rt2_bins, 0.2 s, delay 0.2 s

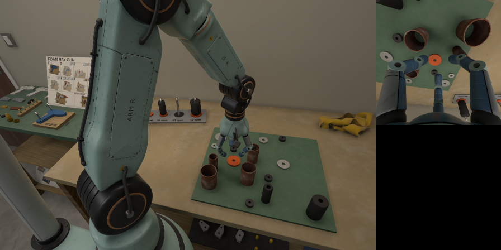R 326 -197 127, 1 1 -100, 30 95 1, 47, tips 0 -32 146, 28 16 147, -28 16 147. Base. Camera -204 -253 664, 73 29 -62, 30 -95 -9

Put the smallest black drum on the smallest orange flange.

0 105 97 126 128 128 128 169 128 128 128 128 128 128 128 128 128 128 128 128
